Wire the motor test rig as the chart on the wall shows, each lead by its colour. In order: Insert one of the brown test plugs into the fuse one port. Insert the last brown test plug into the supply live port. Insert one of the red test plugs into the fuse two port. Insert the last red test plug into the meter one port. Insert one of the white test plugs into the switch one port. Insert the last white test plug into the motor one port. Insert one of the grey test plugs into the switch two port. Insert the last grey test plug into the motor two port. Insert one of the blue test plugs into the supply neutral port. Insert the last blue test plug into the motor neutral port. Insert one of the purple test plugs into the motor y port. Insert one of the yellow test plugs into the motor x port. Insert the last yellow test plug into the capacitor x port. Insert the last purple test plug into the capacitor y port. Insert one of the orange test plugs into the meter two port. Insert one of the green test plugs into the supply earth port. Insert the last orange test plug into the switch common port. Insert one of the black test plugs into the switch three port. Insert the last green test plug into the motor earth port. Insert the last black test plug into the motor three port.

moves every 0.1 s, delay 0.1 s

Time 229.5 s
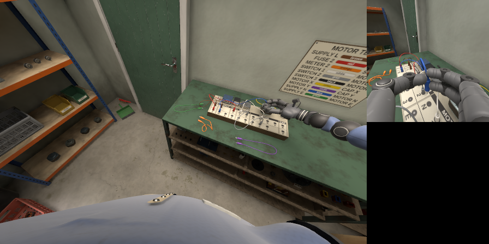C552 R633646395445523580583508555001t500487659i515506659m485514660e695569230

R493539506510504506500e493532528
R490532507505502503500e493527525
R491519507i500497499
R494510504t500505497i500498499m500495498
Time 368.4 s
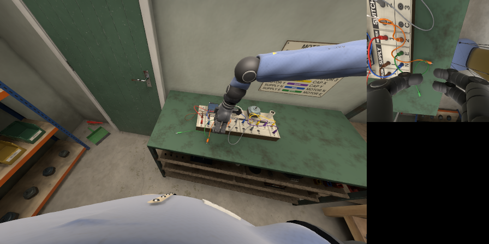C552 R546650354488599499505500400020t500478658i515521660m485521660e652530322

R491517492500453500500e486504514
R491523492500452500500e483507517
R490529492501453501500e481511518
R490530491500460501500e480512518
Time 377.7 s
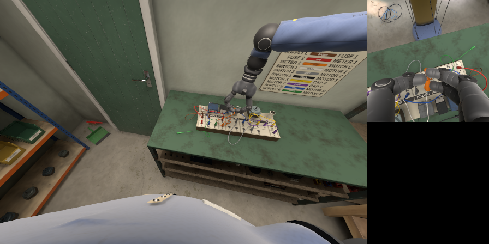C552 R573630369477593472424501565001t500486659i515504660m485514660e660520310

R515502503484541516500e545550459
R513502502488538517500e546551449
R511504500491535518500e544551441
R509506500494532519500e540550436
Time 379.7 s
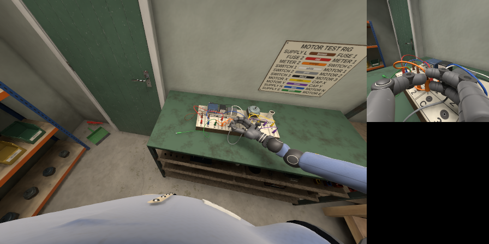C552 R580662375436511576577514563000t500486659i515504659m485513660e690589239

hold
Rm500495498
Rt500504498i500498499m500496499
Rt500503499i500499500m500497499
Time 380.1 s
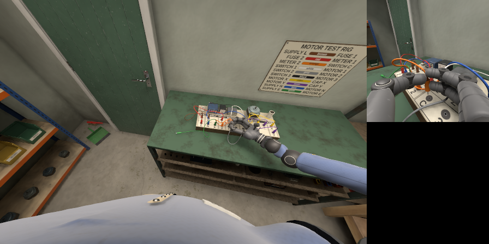C552 R580663376436511576577514562001t500486659i515504659m485514660e690590239

hold
hold
R498498500t500504498i500498499
hold
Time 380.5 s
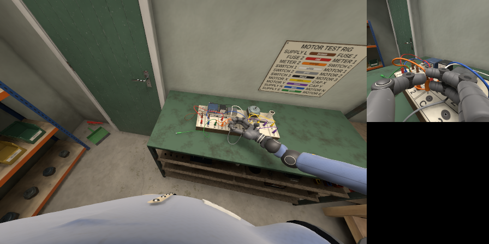C552 R580663376436511576577514562001t500485659i515504660m485514660e690590239

hold
hold
hold
R499499499
R502503498
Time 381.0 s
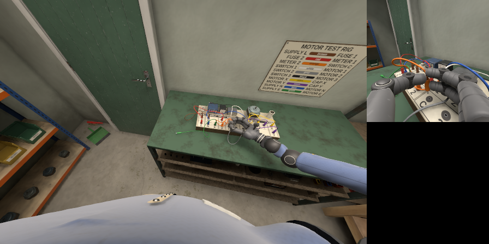C552 R580663376436511576577514562001t500485659i515504660m485514660e690590239

R504508496500500499500
R502507498
R498504501
R496503502
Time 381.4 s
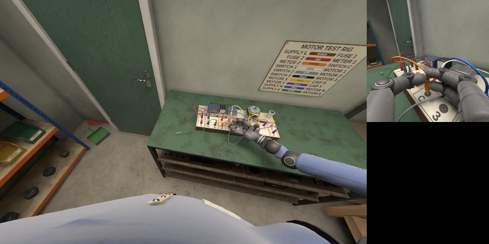C552 R581666376436511576577513563001t500485659i515504660m485514660e690591240

R496503502
R497503501
R499503500
R499502499m500496498
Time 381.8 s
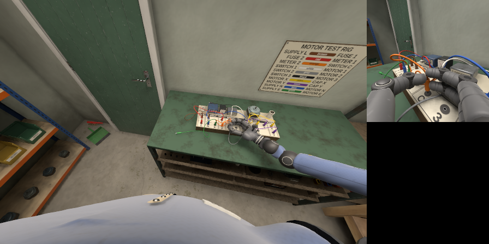C552 R580668377436511576577513562001t500485659i515504660m485513660e689592241

R499502498t500505497i500497499
Rm500495498
R499501499t500506496i500496498
Rt500507496m500494497
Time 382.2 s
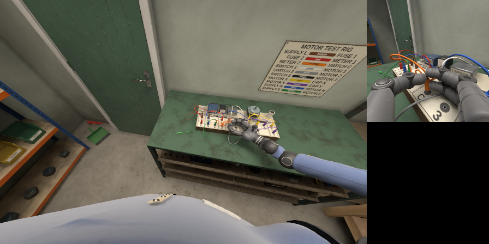C552 R580668377436511576577513562001t500485659i515504660m485513661e689592241

Ri500496498
hold
Rt500509495i500494497m500492496
Rt500514491i500491494m500488494
R499501499t500516489i500489493m500486492
R499504499t500517489i500489493
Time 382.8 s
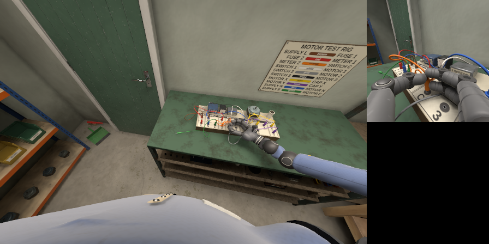C552 R580669377436511576577513562000t500486659i515503659m485513661e689592241

R498506498
R498507498
R498508498i500489493
R498508498e499502504
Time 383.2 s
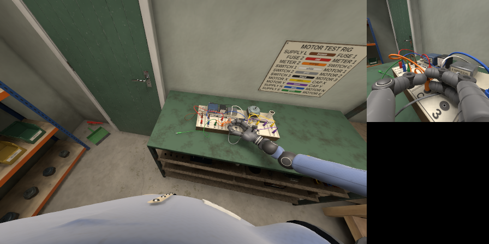C552 R580670377436511576577513563000t500486659i515503659m485513661e689594242

R498508498m500485492
hold
R499506498
hold
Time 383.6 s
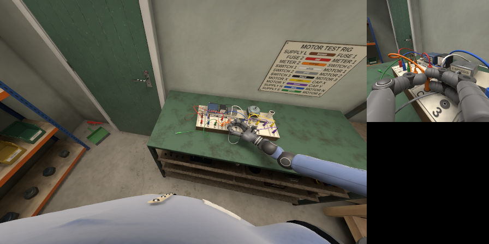C552 R580671377436511576577512563000t500486659i515503659m485513661e689593243

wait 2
R499502498t500514490i500491494m500487493
R499499498t500506495i500502498m500495496
Rt500495499i500514500m500504498
R500499497t500492500i500517501m500507499
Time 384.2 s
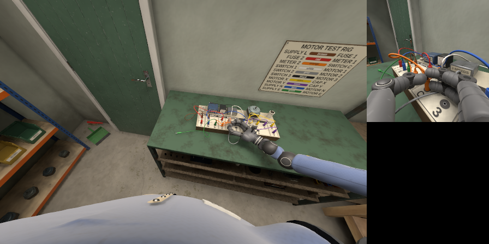C552 R580670376436512576577512563002t500485659i515506658m485514660e689593242

R500499496t500491501i500517502m500508500
R500498497t500494500i500509501m500508501
Rt500498499i500503500m500507501
hold
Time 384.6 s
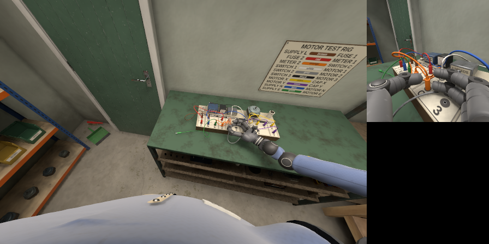C552 R581670376436511576577513562021t500477659i515521660m485521660e689593241

Rt500501500m500504501
hold
R500499498
R501499496m500502501
R504497493m500501501
R511492486
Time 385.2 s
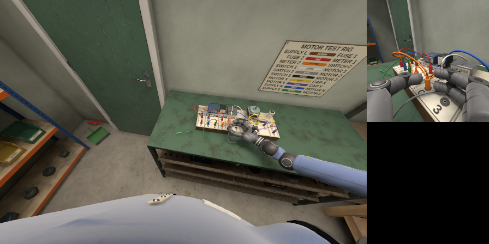C552 R581670375436512576577513562021t500478659i515521660m485523660e690592240

R517486479m500498500
R519474475499500499500m500497499
R517461476497499497500
R511449486494497493500m500498499
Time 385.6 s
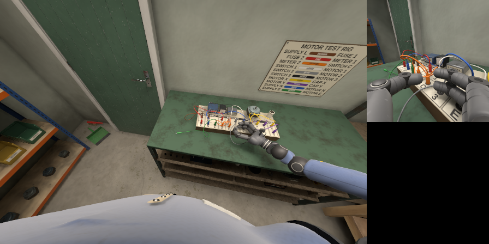C552 R589662365437513576577513562021t500478659i515521660m485522660e693580226

R504441497491495490500
R497446507490490488500m500499500
R495455513489487487500
R495459516489485487500
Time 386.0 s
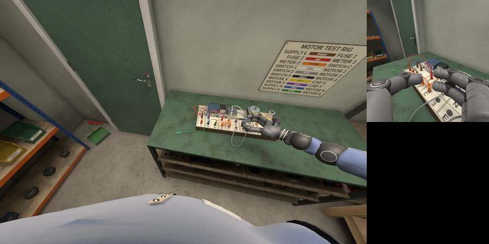C552 R591642365434529569574510566020t500478659i515521660m485520660e695568219

R493464518491483486500
R491468522491480484500m500501500e498491555
R490472524491478484500
R489472526492476482500
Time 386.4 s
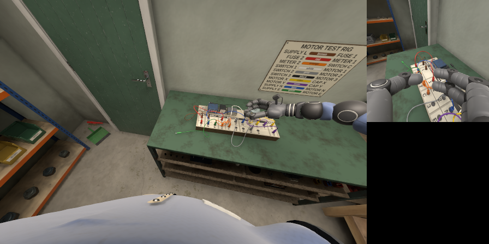C552 R588627372428554543555507583020t500478659i515521660m485520660e694562240

R488479526494477483500
R488487524496479484500
R488488523497479484500
R487490523497478484500
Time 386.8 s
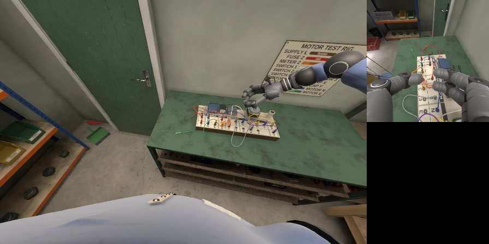C552 R584620382433573515526503597020t500478659i515521660m485521660e686554272

R486492525499476483500e462466578
R485495526501475483500e456461574
R484496526502475483500e453461568
R484496526504473483500e449463563
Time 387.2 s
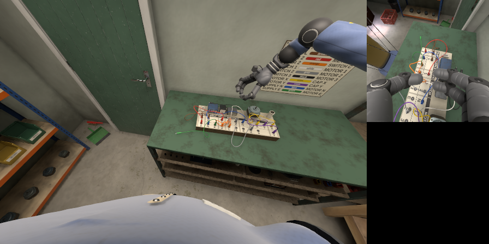C552 R580618392451587494491502600020t500478659i515521660m485521660e669539303

R484497528506471483500e445465559
R483498529507469483500e443466553
R481498534510464483500e440465548
R478498540514458484500e440466541
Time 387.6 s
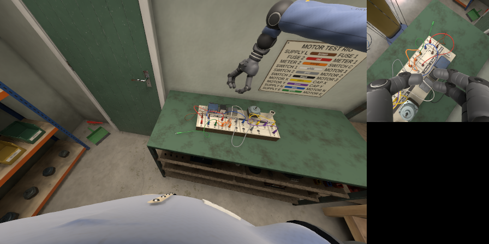C552 R575618404478597486448500585020t500478659i515521660m485521660e646524325

R477498542516454486500e444460530
R478499541517453489500e453457518
R481499538515454493500e469476512
R483501536511455497500
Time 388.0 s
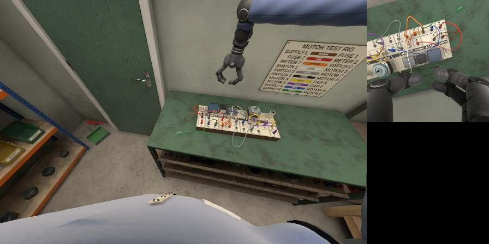C552 R567617423500600502405500532020t500478659i515521660m485521660e627508334

R484505536509457500500
R485514535506458501500
R484522534503456501500e475511517
R484534530502456501500e472517520
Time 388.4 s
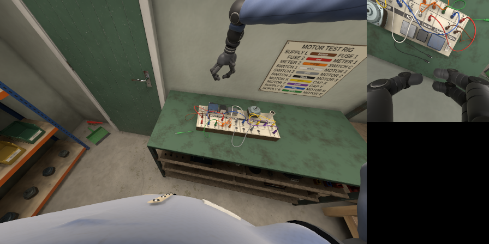C552 R561622438496599510405499467020t500478659i515521660m485521660e618510340

R487547524502457500500e473525521
R491558517502461500500e476531520
R495563510502466501500
R497563504502473501500
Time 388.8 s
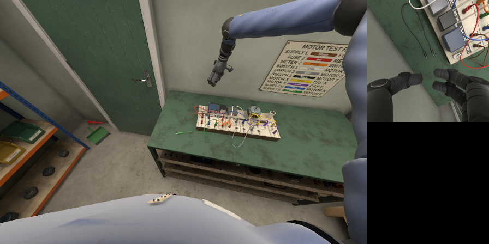C552 R558644448491599506442499418020t500478659i515521660m485521660e608522348

R497560501502479501500e493548512
R497551499502484500500e495548510
R498537499501490500500e494534507
R498518499501495500500e495518504
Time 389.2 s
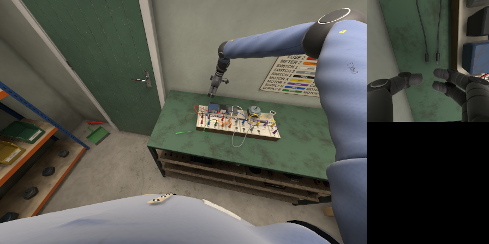C552 R557669448488599503468499405020t500478659i515521660m485521660e605538351

R498506498
R498499499
hold
hold
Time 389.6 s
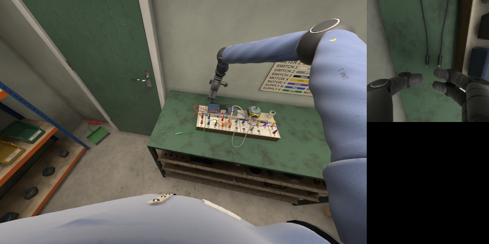C552 R557672448488599503471500404020t500478659i515521660m485521660e606539352

R508506498500499500500
R519514495
R529521493500499500500e515522496
R533526492500498500500e520530495
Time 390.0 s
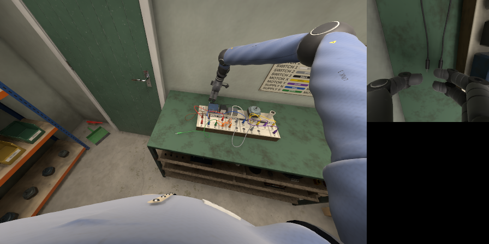C552 R563677447488599503472500404020t500478659i515521660m485521660e611543350

R525527493
R512523496
R501513499
R495508500
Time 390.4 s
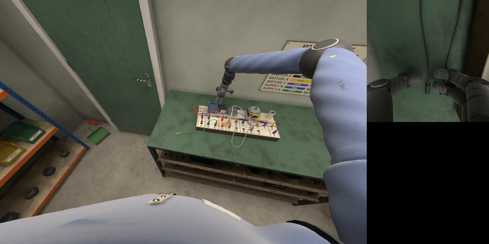C552 R572689445488599503473499404020t500478659i515521660m485521660e613552349

R489502502
R486500502i500500501
R486501502
R488501502
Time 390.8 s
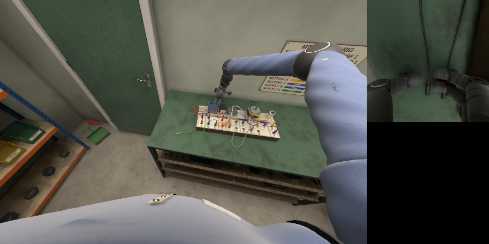C552 R568690447488599503474500404020t500478659i515520659m485521660e610553351

R492502501i500502502
R496503499
Ri500503503
hold
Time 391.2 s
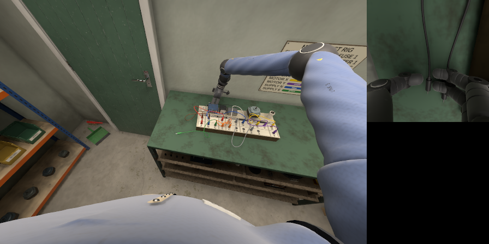C552 R566690448489599503473500404019t500479658i515519658m485521660e609554351

Rt500499501i500504504
hold
Rt500503501i500499503m500496500
Rt500504500i500497502m500495500
Rt500504500
Rt500504500i500497501m500495500
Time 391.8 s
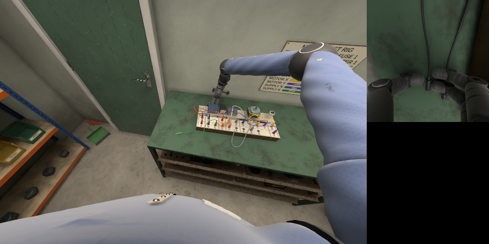C552 R566690447489599503473500404012t500482658i515516658m485517660e609554352

Ri500497502m500495500
Rt500503500i500497502m500495500
Rt500498501i500497502m500501500
Ri500497502m500501500
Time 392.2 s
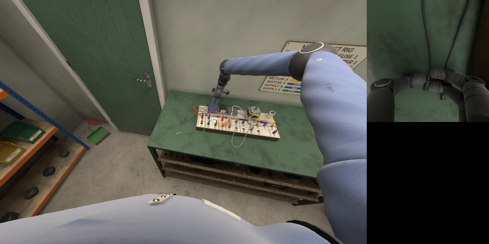C552 R566690447489599503473500404007t500484658i515513658m485513660e609554352

Ri500497502
Ri500497502
Ri500497502
Ri500497502
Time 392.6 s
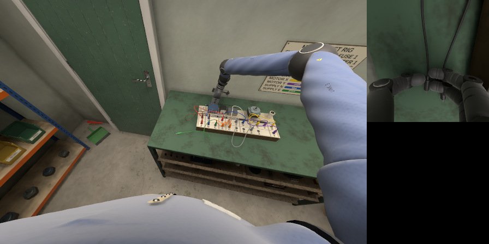C552 R566690447489599503473500404007t500483658i515510659m485515660e609554352

Ri500497502
Ri500497502
Ri500497501
Ri500496501
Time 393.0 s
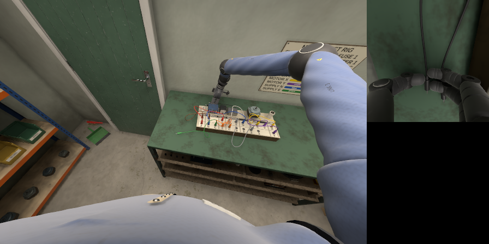C552 R566690447489599503473500404006t500483658i515507659m485515660e609554352

Rt500501500i500501501m500499500
Rt500503499i500500501m500497499
Rt500506498i500498500m500495498
Rt500506497i500497499m500495497
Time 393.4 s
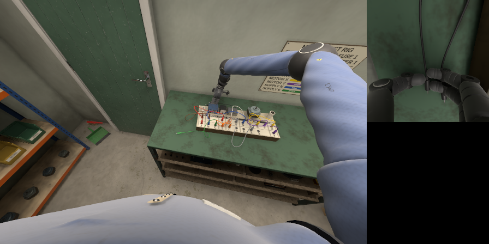C552 R566690447489599503473500404004t500484658i515507658m485514660e609554352

R500502499t500506497
R500499499m500495497
R500495499t500505498m500495498
R499489499t500504498m500496498
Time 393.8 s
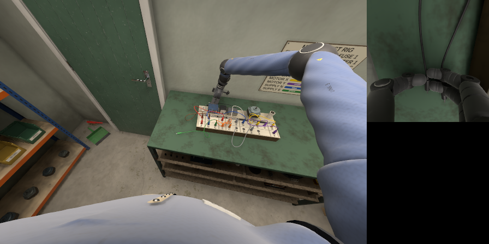C552 R566690447488599503473500404002t500485657i515507659m485514660e609553351

R499481498t500503499i500498500m500496499
R499469498501503501500t500502500m500497499
R498458498501508502500
R497448495501510503500e518474490
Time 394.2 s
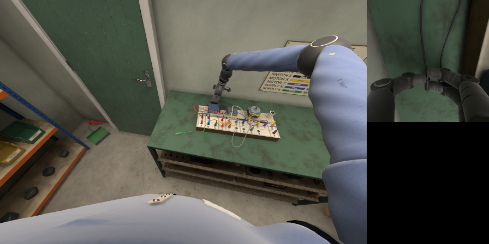C552 R566677447487599505468500405003t500485658i515507660m485513660e615546348

R496440492501510503500m500497499
R495433490501510503500t500504498i500497498m500496498
R494428489501510503500
R493423488500510503500t500505498i500496498m500495498e518466483
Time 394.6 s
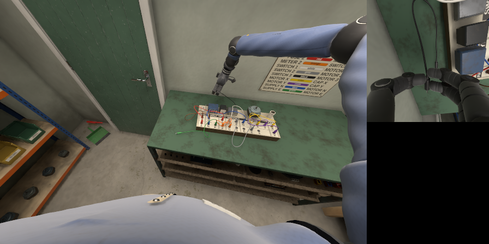C552 R564648443484598510453501412003t500485658i515507660m485513660e626530341

R493419487500511504500t500505497e516463482
R493417486501511503500t500506497i500495498m500494498e515462480
R493416485501511503500m500494497e512463480
R492414485501511503500e509464480
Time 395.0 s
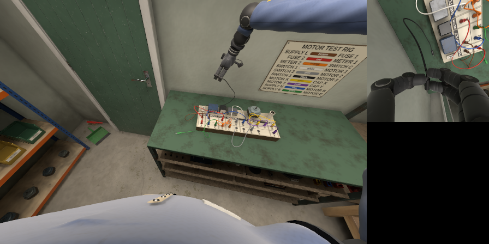C552 R561613438481597516439501421002t500485659i515506660m485513661e634513331

R493413485501511503500e506464480
R493415485501511503500e503464481
R493418486501511502500i500495497e500466482
R493423487502510502500e498468483
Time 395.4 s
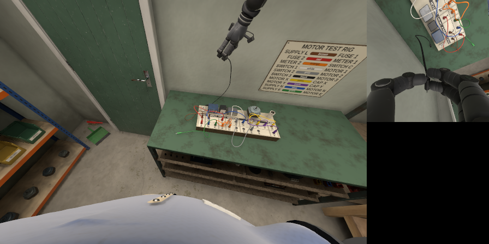C552 R559575432480595523426501433002t500485659i515506660m485513661e637496321

R493427488502510502500e496470484
R495431488502510502500e495472486
R496439490502510502500e493473487
R497447493502510502500e489465482
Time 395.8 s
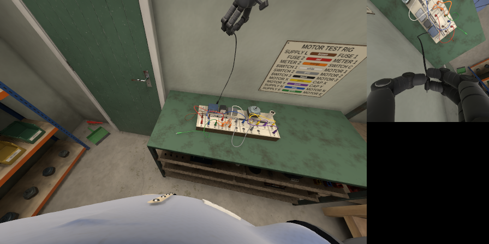C552 R557546427481594530416500445002t500485659i515506660m485513661e635482313

R497455495502508501500e485460478
R498473497501505500500i500496498e489474486
Rt500504498i500498499m500496498e497493497
Rt500503499
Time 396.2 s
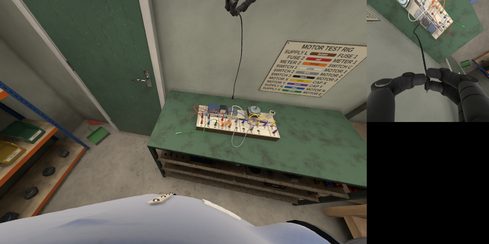C552 R557533426482593533412500452002t500485659i515506660m485513661e631470307

hold
hold
hold
R496497496
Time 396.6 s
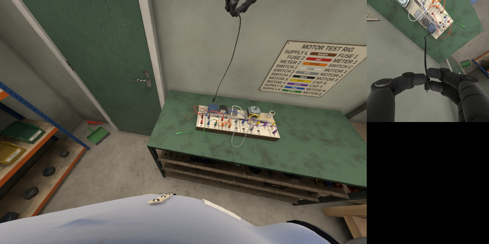C552 R557534426482593533412500452002t500485659i515506660m485513661e631470306

R496497496
hold
hold
hold
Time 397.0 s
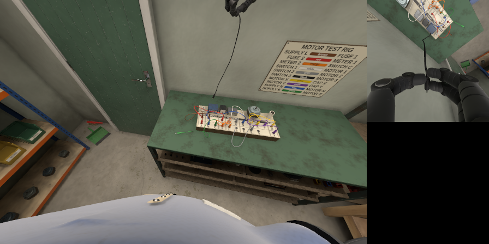C552 R557534426482593533412500452002t500485659i515506660m485513661e631470306

hold
hold
hold
hold
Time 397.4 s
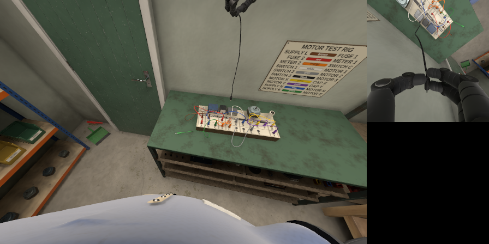C552 R557534426482593533412500452002t500485659i515506660m485513661e631470306

hold
hold
hold
hold
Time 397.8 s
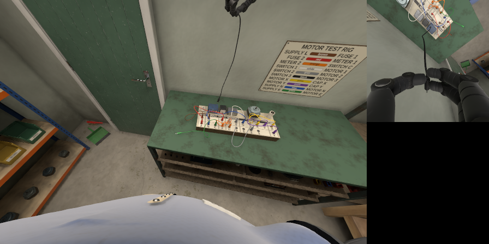C552 R557534426482593533412500452002t500485659i515506660m485513661e631470306

hold
hold
hold
hold
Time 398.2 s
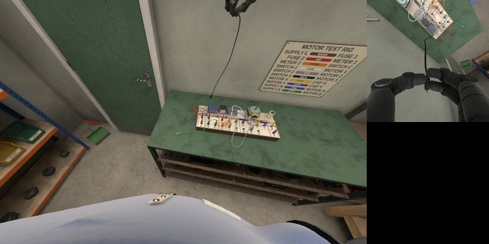C552 R557534426482593533412500452002t500485659i515506660m485513661e631470306

hold
hold
hold
hold
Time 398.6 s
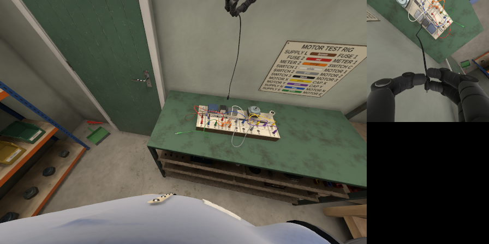C552 R557534426482593533412500452002t500485659i515506660m485513661e631470306

hold
hold
hold
hold
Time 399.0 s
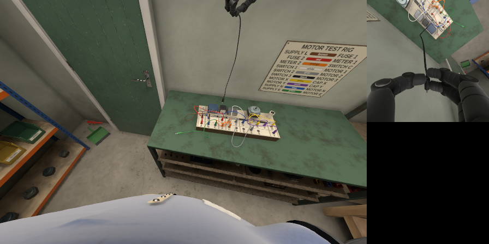C552 R557534426482593533412500452002t500485659i515506660m485513661e631470306

hold
hold
hold
hold
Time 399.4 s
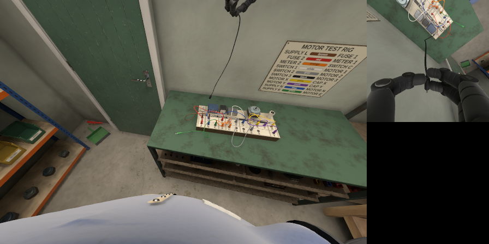C552 R557534426482593533412500452002t500485659i515506660m485513661e631470306

hold
hold
hold
hold
